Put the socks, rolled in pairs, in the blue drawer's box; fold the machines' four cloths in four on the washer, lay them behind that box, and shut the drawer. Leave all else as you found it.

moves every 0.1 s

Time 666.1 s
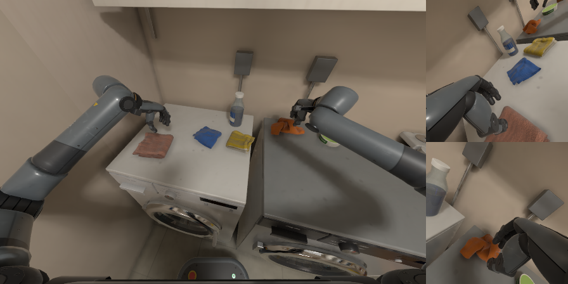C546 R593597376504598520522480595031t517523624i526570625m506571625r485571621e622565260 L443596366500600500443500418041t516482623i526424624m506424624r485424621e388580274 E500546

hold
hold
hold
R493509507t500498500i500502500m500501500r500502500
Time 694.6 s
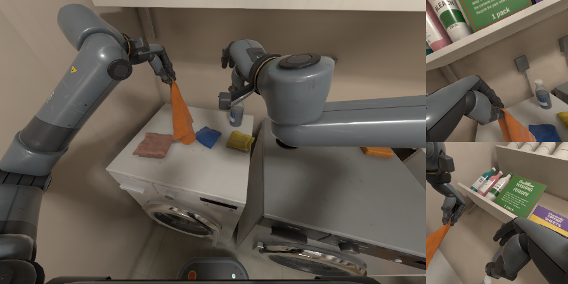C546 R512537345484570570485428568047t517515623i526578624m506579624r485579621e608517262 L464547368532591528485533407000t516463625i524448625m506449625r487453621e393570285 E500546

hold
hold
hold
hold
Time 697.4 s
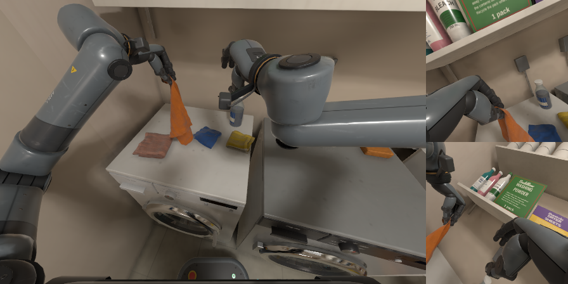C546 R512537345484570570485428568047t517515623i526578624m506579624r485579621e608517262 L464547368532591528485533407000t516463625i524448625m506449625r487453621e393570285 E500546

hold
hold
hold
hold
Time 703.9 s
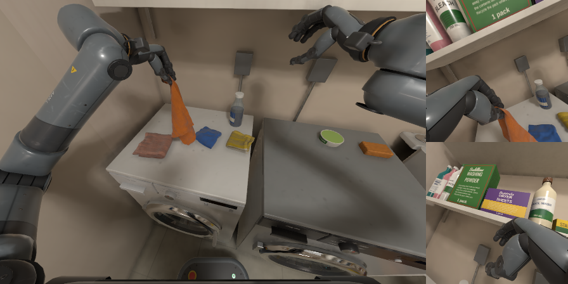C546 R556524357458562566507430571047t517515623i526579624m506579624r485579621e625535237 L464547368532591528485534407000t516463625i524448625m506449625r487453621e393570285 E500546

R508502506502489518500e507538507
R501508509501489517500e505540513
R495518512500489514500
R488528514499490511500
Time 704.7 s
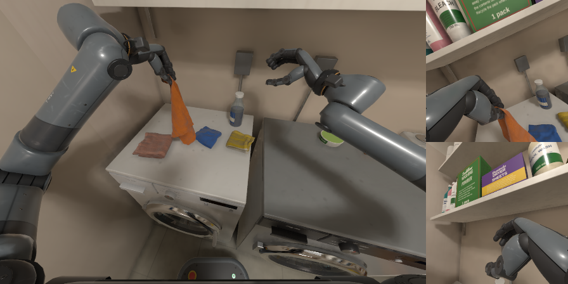C546 R544546367423544546510436576047t517515623i526579624m506579624r485579621e623567253 L464547368532591528485533407000t516463625i524448625m506449625r487453621e393570285 E500546

R457548505495493499500e487520523
R455543501495493497500e487518522
R455538497496492497500e487516520
R457533493497492497500e487513518
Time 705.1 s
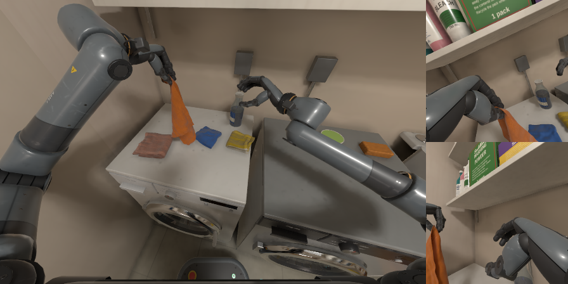C546 R524566367420549534499442581047t517515623i526579624m506579624r485579621e617576263 L464547368532591528485533407000t516463625i524448625m506449625r487453621e393570285 E500546

R460528491498492497500e488511516
R464524491499493497500e489509514
R471519491499494498500
R477514492499495498500
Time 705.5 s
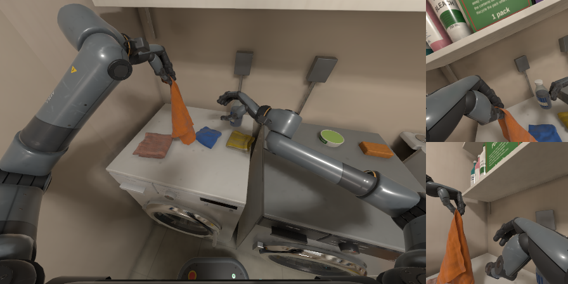C546 R509576364419553525489443582047t517515623i526579624m506579624r485579621e612581269 L464547368532591528485533407000t516463625i524448625m506449625r487453621e393570285 E500546

R484510494499497499500
R492506496499498499500
hold
R500499500
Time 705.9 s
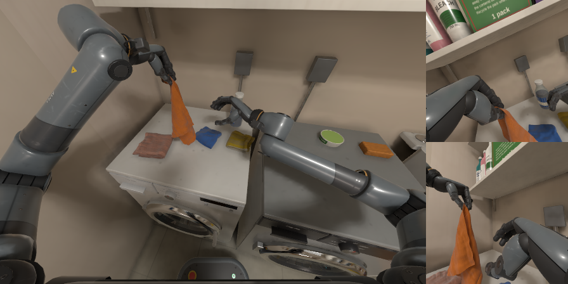C546 R504580361419554521484445582047t517515623i526579624m506579624r485579621e611581271 L464547368532591528485533407000t516463625i524448625m506449625r487453621e393570285 E500546

hold
R500500500
R499500500t500503500i500498500m500497500r500497500 L500499500500501500500
R496500499497500501500t500505500i500495500m500495500r500495500 L500499501500505500500
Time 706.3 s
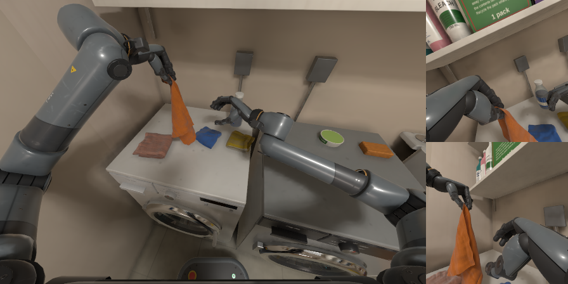C546 R503580362418554520484445582045t517516623i526578624m506577624r485577621e611581272 L464547368532591527484534407000t516463625i524448625m506449625r487453621e393570285 E500546

R493501499493500502500t500505500 L500499502500510500500
R492501500491500502500t500504500i500495500m500495500r500495500 L499500503500513500500
R492501500491500501500t500504500i500496500m500496500 L499499503500514500500
R492501499491499501500t500499500i500501500m500500501r500497500 L499499503500513500500
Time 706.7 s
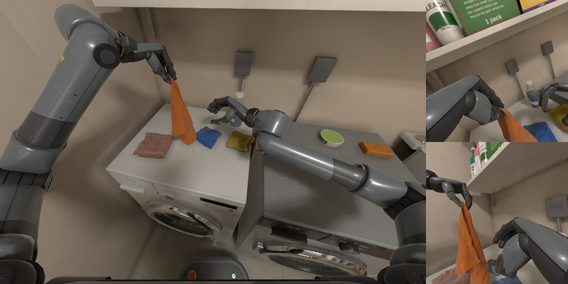C546 R500580361417554513485456589034t517521623i526572624m506571624r485572621e610579274 L464547369536591520466533412000t516463625i524448625m506449625r487453621e393571285 E500546

R492500499491499502500t501506499i500497499m500499499 L499499502500513500500
R492501499491500502500t500501500i500499500m500499500 L500499502500513500500
R492501500491500502500t500504499i500498500m500498499e498489509 L500499502500513500500
R492501500491500502500t501509498i500495499m500496499e498488509 L500499503500513500500
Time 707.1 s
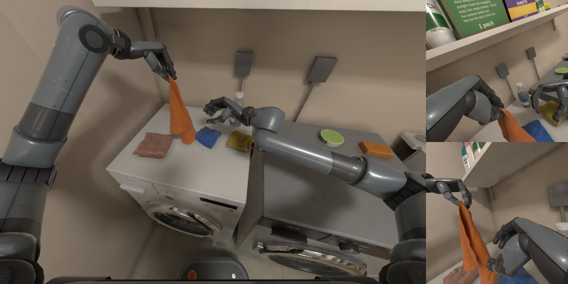C546 R496580361415553505486468594030t517524623i526571624m506570624r485571621e609574278 L464546370539591513449533421000t516463625i524448625m506449625r487453621e395570287 E500546

R492500500491500501500t500500501i500500501m500500501e498490508 L499499503500513500500
R491501499491499501500t500502500i500499500m500499500 L499499502500513500500
R491501498491499502500t499495502i500502501m500502501 L500498502500513500500
R492501499492500502500i500501500 L500499503500512500500
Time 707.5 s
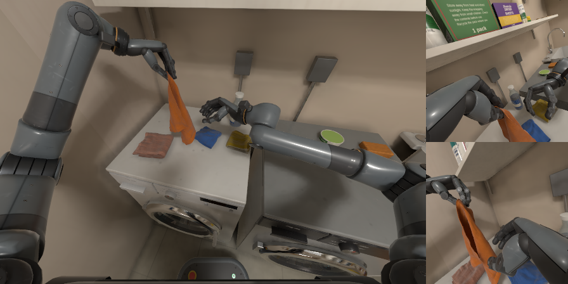C546 R492581360414550497486481597028t517525623i526570624m506570624r485571621e608570282 L464546371541591505434533432000t516462625i524448625m506449625r487453621e398568291 E500546

R492501499491500501500 L500499503500512500500
R492500500491499501500t500499500 L500499503500513500500
R492501500491499502500 L500499503500513500500
R492502499492500502500 L500499502500513500500
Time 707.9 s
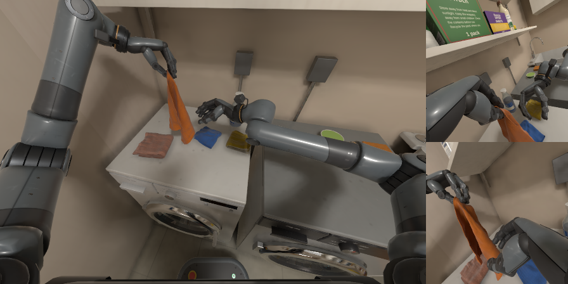C546 R488581360412547490485494599031t517523624i526571625m506571625r485571621e606567285 L464546372541591497422533446000t516462625i524448625m506449625r487453621e402566295 E500546

R493501499492500501500 L500499502500512500500
R496500499495500501500 L500499501500508500500
hold
R500500499500500500500
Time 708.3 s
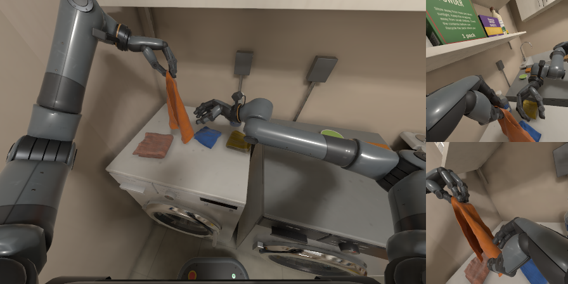C546 R487581359412545487485500599031t517523624i526571625m506571625r485571621e605566287 L464545372541591493418533454000t516462625i524448625m506449625r487453621e405563298 E500546

hold
hold
hold
hold
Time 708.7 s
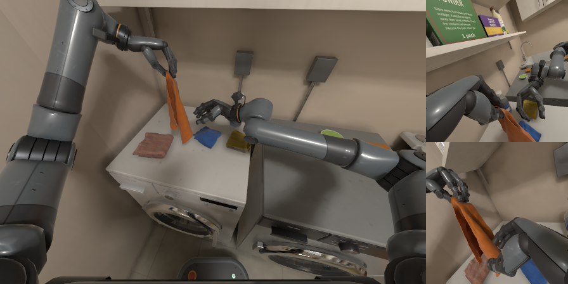C546 R487582359412545487485500599031t517523624i526571625m506571625r485571621e605566287 L464545372541591493418533454000t516462625i524448625m506449625r487453621e405563298 E500546

L499500500
hold
hold
hold
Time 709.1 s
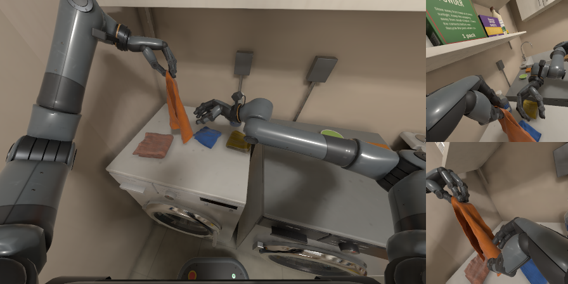C546 R487581359412545487485500599031t517523624i526571625m506571625r485571621e605566287 L464545372541591493418533454000t516462625i524448625m506449625r487453621e405563298 E500546

hold
hold
L500499500
hold
hold
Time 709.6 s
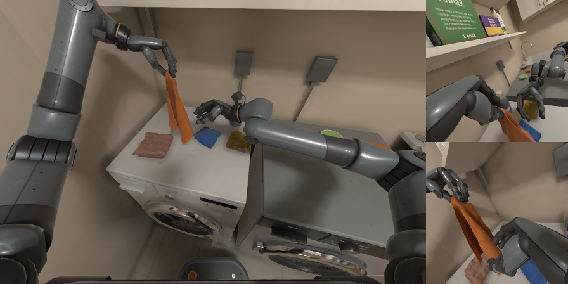C546 R487582359412545487485500599031t517523624i526571625m506571625r485571621e605566287 L464545372541591493418533454000t516462625i524448625m506449625r487453621e405563298 E500546

hold
hold
hold
hold
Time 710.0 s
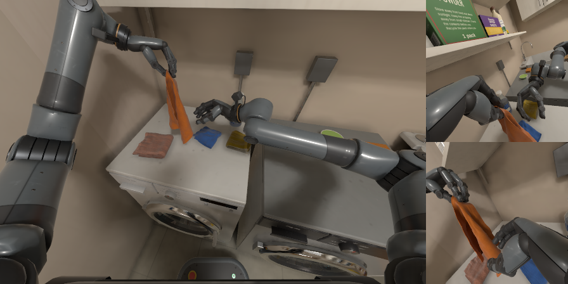C546 R487582359412545487485500599031t517523624i526571625m506571625r485571621e605566287 L464545372541591493418533454000t516462625i524448625m506449625r487453621e405563298 E500546

hold
hold
hold
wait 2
R498501496500506501500t500502500m500499500r500498500
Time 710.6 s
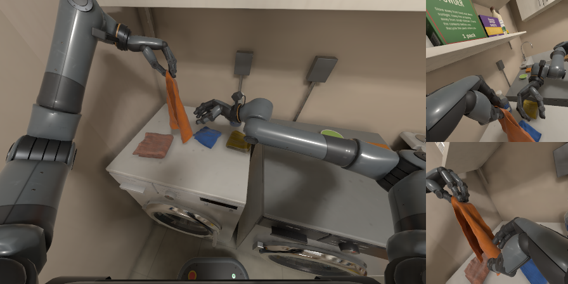C546 R487582359412545487485500599031t517523624i526571625m506571625r485571621e605566287 L464545372541591493418533454000t516462624i524448625m506449625r487453621e405563298 E500546

R497502492500513501500t501506499i500497500m500498500
R497502491500516502500t500502500i500498500r500498500
R497501491500516502500t500504499
R497502491500516502500t500499500i500499500m500499500e486535489 L500500500
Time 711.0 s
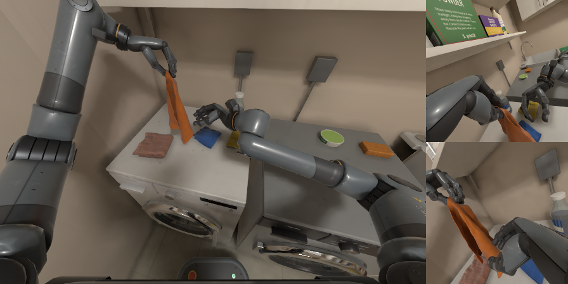C546 R485582356410544506507500600026t517526623i525569625m506569625r485569621e601584282 L464545372541591493418533454000t516462624i524448625m506449625r487453621e405563298 E500546

R497502491501516502500t500499500e484531490
R497503491501515502500
R496503491500515502500
R495502491500516502500
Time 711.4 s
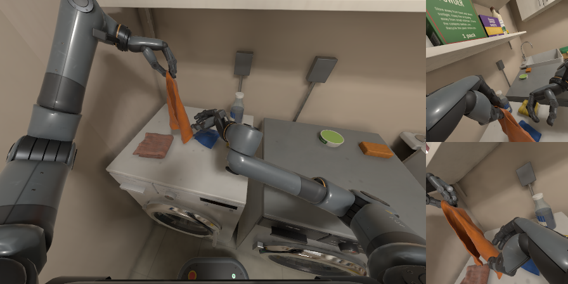C546 R484583353413541528531500595026t517526623i525568625m506568625r486568621e593597278 L464546372541591493418533454000t516462625i524448625m506449625r487453621e405563298 E500546

R494502492501516502500
R493502493501516502500
R491503493501516501500e472514503
R490502494501516501500e470510506
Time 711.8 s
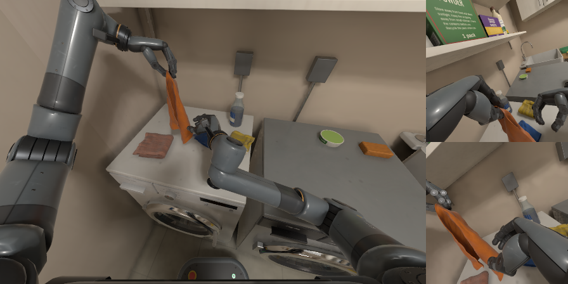C546 R482584351422538549553499585026t517526623i525568625m506568625r486568621e581606277 L464546372541591493418533454000t516462625i524448625m506449625r487453621e405563298 E500546

R489502495501516501500e467510506
R489503495501516501500e466508505
R488502495501516501500
R488502496501514501500
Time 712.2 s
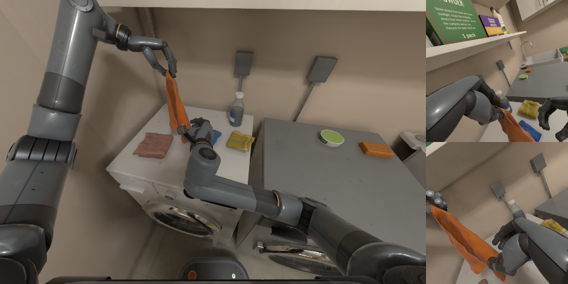C546 R478585349436536568572499569026t517526623i525568625m506568625r486568621e566609280 L464545372541591493418533454000t516462624i524448625m506449625r487453621e405563298 E500546

R487503499500512501500
R487502503500509501500
R486502505500505501500
R485503508500502500500
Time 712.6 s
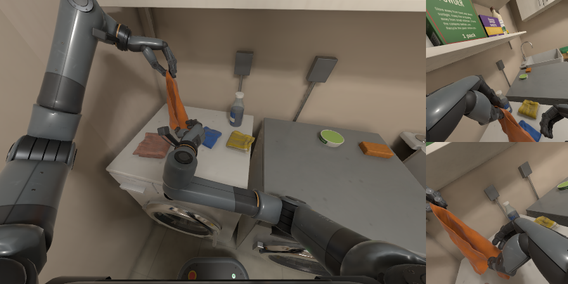C546 R472586350445534576581500558026t517526623i525568625m506568625r486568621e555609281 L464545372541591493418533454000t516462625i524448625m506449625r487453621e405563298 E500546

R485502510e488494508
R491501506
R497500502
hold
